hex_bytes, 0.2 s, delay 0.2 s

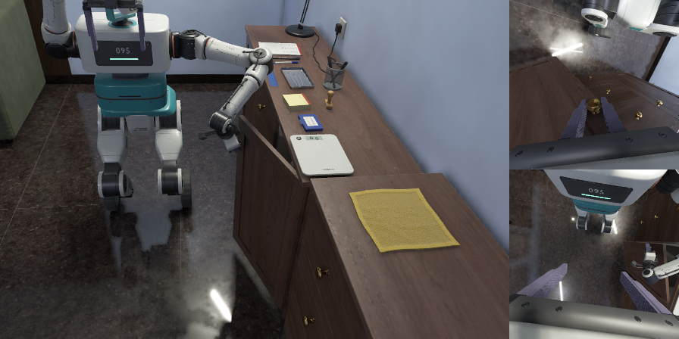R -379 491 1180, 0 100 0, 99 0 15, 128. L -15 932 1313, 20 78 60, -43 -48 77, 34. Camera 1156, 4 62 78, 100 -7 0

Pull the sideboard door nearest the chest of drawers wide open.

800800800800800800000A027CB6E177B8CE6EEFFF
